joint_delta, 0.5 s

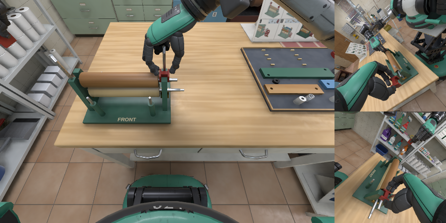R joints 93 37 -64 109 100 -76 -18, 444 8 152, -2 0 -100, 2 100 0, 27, tips 15 26 125, 24 67 125, 6 67 126, -10 43 56, -22 41 51. L joints 109 74 -65 89 128 -106 -62, 445 344 253, 0 1 -100, 4 100 1, 12, tips 15 -32 124, 23 -68 126, 5 -51 120, -10 -43 56, -22 -42 51. Torso joints 158. Base. Head 0 46. Camera 179 0 380, 50 0 -86, 0 -100 0

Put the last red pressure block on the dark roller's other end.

R501500501499501499500509t500495499i500506500m500504499r500497506l501498505 L500500500500500500500488t505480493i497522493m500501500r500500500l500500500 B500500500
